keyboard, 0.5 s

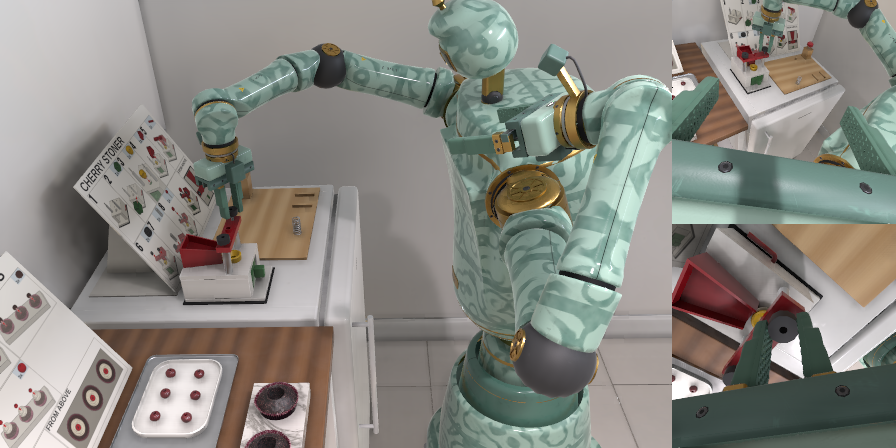R -257 667 1161, 0 100 0, 68 0 73, 24. L 175 376 830, -69 33 65, 68 -1 73, 110. Base. Camera 831, -4 53 85, 100 7 0

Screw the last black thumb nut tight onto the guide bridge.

R> d1 f2 w2 q47 x24
